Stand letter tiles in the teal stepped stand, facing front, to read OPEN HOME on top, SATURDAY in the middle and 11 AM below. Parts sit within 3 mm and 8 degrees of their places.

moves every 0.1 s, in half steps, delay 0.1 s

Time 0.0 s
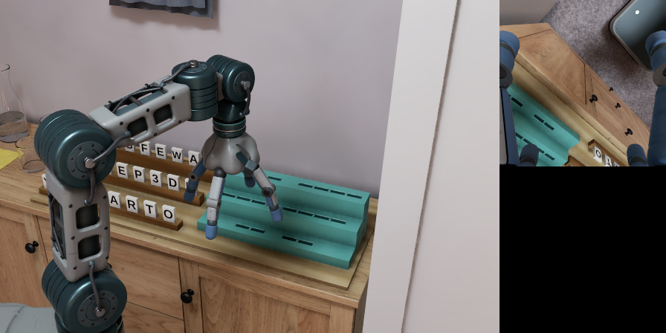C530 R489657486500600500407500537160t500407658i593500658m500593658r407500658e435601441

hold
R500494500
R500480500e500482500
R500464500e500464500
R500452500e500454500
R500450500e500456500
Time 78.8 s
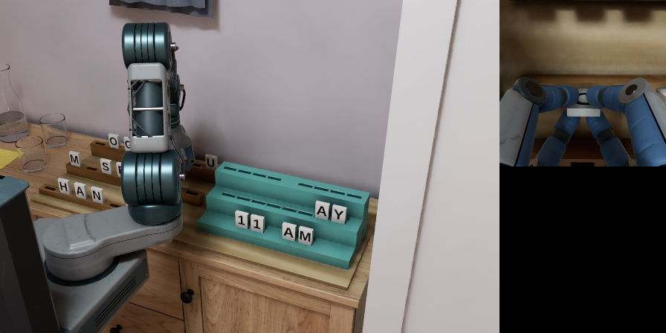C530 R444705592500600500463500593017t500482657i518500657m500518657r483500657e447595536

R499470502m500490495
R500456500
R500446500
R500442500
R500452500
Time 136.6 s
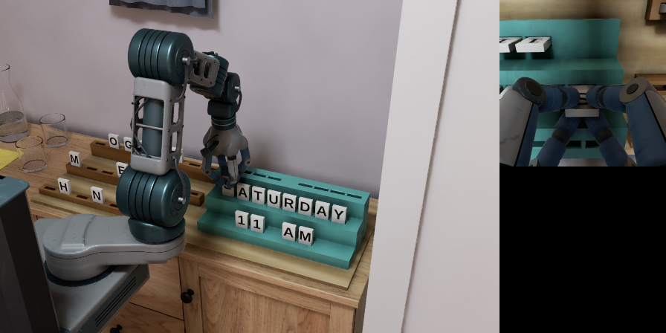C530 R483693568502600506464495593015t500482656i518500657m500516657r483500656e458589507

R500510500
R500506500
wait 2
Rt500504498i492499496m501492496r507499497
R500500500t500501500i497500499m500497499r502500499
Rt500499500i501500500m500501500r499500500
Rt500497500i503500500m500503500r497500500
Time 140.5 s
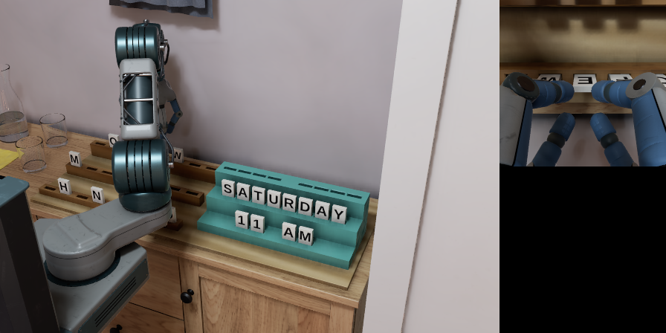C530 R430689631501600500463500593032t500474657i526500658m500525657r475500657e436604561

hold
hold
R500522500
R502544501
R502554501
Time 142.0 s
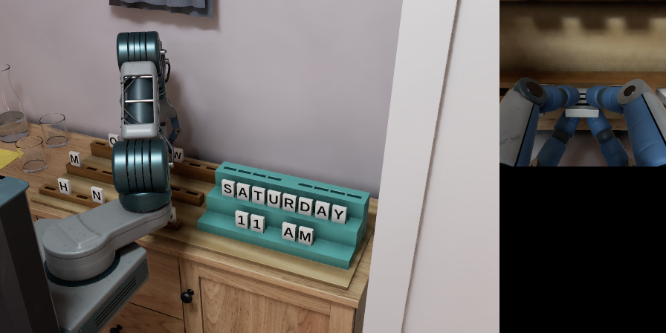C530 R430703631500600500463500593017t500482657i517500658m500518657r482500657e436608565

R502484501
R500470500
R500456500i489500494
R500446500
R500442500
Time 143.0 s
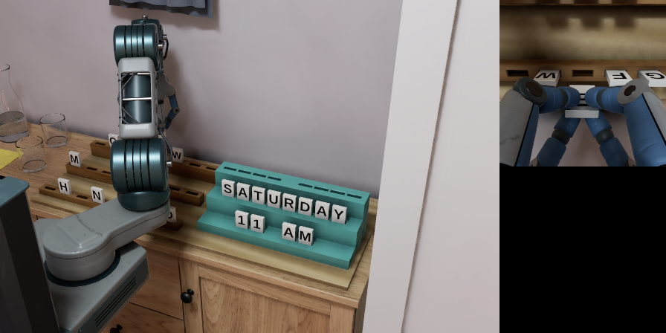C530 R430686631500600500463500593016t500483656i516500657m500518657r483500657e436603561

R500500500
R501500498
R515498491
R531496481
R551492469502500501500e533488465
R564490459e540486456
R578488450e543482450
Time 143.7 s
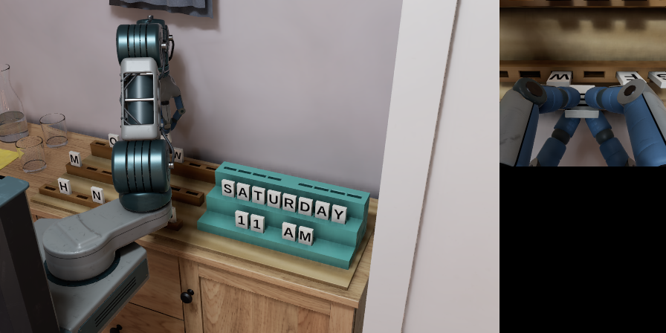C530 R438685626500600501463499593016t500483656i516500657m500518657r483500657e442601554

R588486444501500498500e542480444
R596484441
R597484439
R596486441500500500500
R593486441
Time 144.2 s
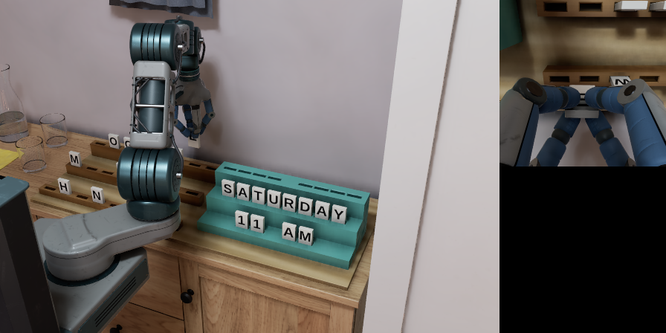C530 R462681611501600502463498593016t500483656i516500657m500518657r483500657e453596539

R594484439501500498500
R596484441
R596484441
R596484441501500498500
R594486439
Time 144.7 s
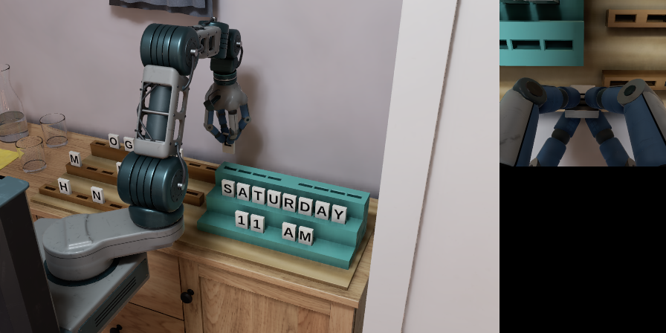C530 R487677595501600503462497593016t500483656i516500657m500518657r483500657e461594527

R594486439
R594486442
R594486442501500498500e536508467
R594486439
R595486438501500498500
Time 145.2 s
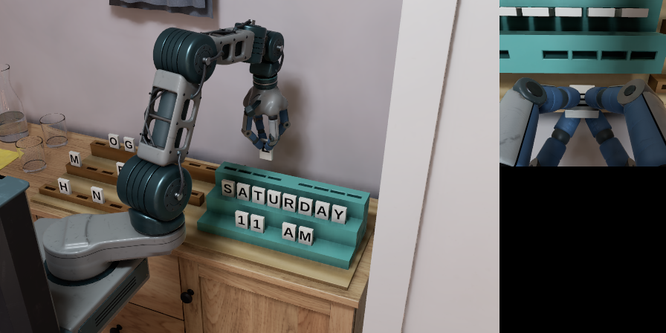C530 R512673579502600505462496593016t500483656i516500657m500518657r483500657e471595518

R594488442501500498500
R594488442
R594488439501500498500
R596488441
R593490444501500498500
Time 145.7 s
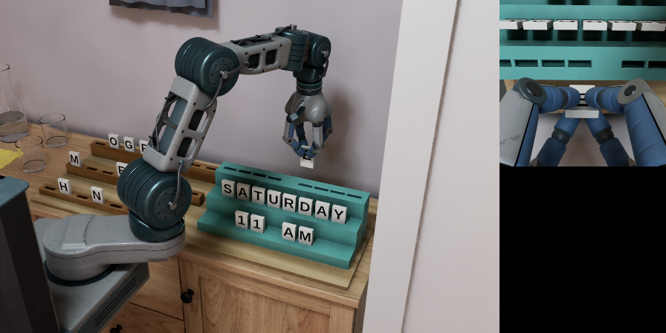C530 R538670563502600506462496592016t500483656i516500657m500518657r483500657e482599514

R589492446
R576494453501500498500
R561498462
R541500474501500498500t500505498m500488494
R528502484501500498500
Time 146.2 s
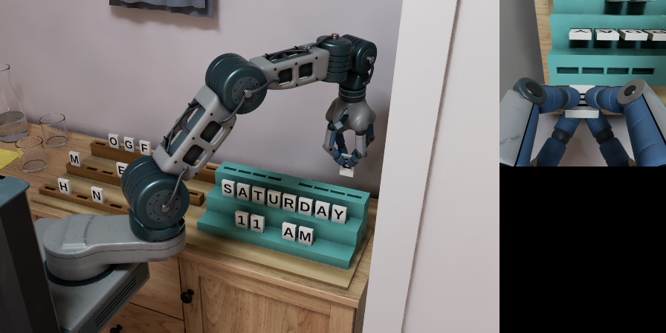C530 R558668551503600507462495592016t500483656i516500657m500518657r483500657e494606511

R513502493
hold
hold
R500498500
hold
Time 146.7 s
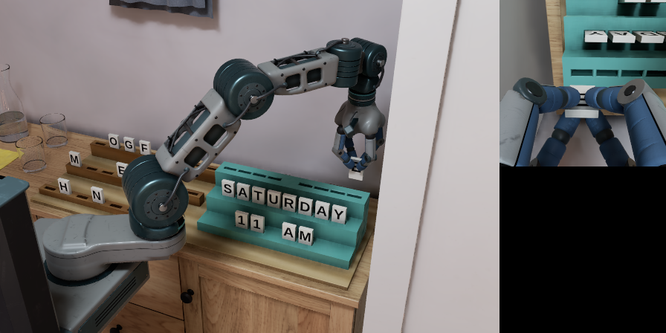C530 R560669549503600507462495592016t500483656i516500657m500517657r483500657e495607511

hold
R500520500e500506490
R500542500
R500550497498500499500
R499542502
R499532502
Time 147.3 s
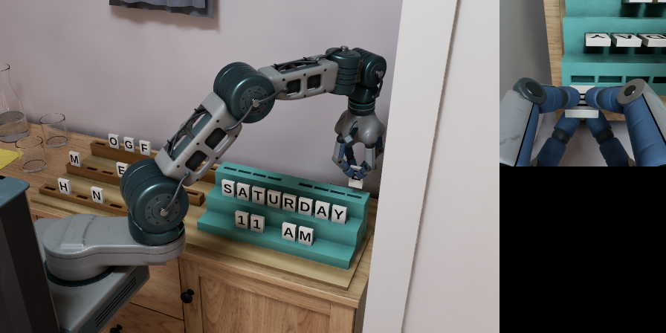C530 R560677549504600507462495592016t500483656i516500657m500517657r483500657e495608510

R500524500
R500520500
R499518502
R500516500
R501514498
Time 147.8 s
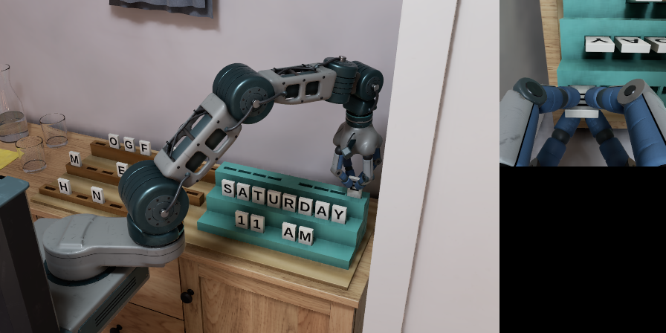C530 R560683549504600506462496592016t500483656i516500657m500517657r483500657e495609510

R500508500
hold
hold
hold
Rt500503499i494500498m500494498r505500498
Rt500501500i500500501m500501500r501500500
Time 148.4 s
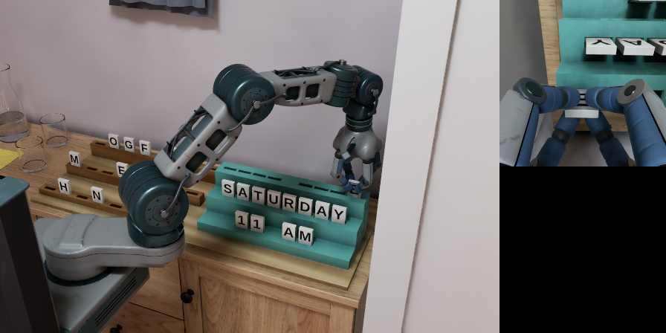C530 R560685549504600506462496592016t500483657i517500657m500518657r483500657e495609510

Rt500498500i502500500m500502500r498500500
Rt500496500i504500500m500504500r496500500
Rt500493500i508500499m500506500r493500500
Rt500492500i509500499m500507500r492500500
Rt500495500i506500500m500505500r495500500
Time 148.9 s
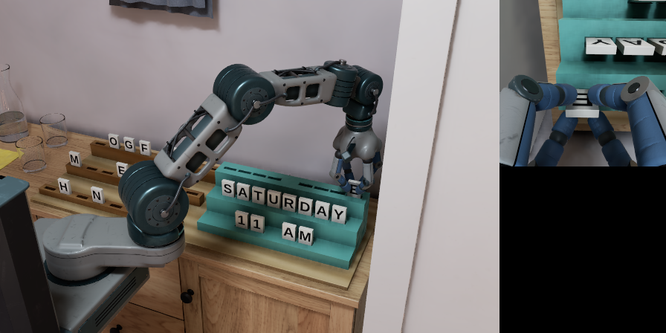C530 R560685549504600506462496592029t500476657i524500657m500524657r476500657e495609510

Ri502500500m500502500
hold
hold
R500496500
R500492500
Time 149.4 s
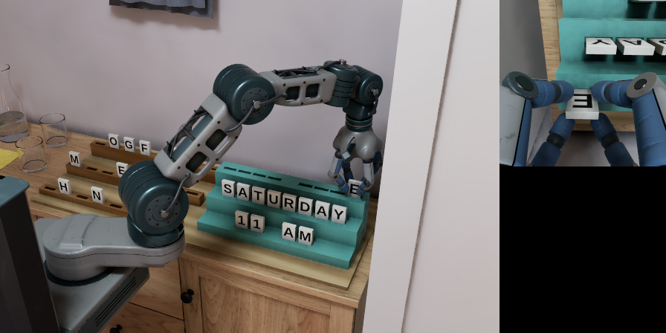C530 R560684549504600506462496592033t500474657i526500657m500526657r474500657e495609510

R498486499
R498482499
R496476499
R490470503
R473472512
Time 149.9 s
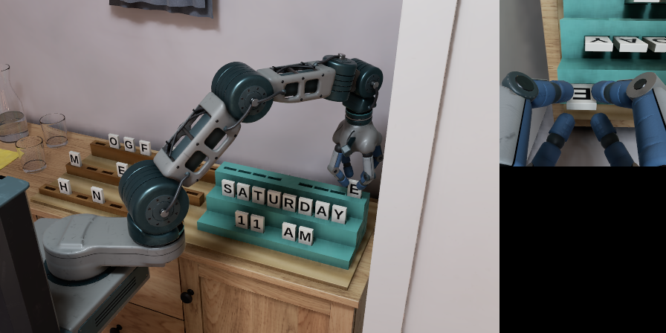C530 R559679549504600506462496592033t500474657i526500657m500526657r474500657e494607510

R443484524499500502500
R418496532
R405502537
R399504540
R397504543499500502500e447474496
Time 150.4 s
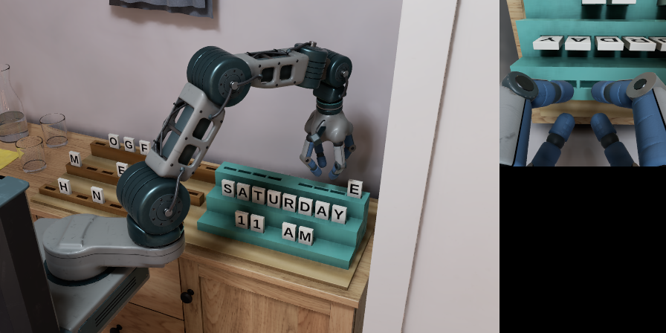C530 R539677557504600506462496592033t500474657i526500657m500526657r474500657e481598509

R395506542
R398506539
R398506542499500502500
R397506543
R396506540
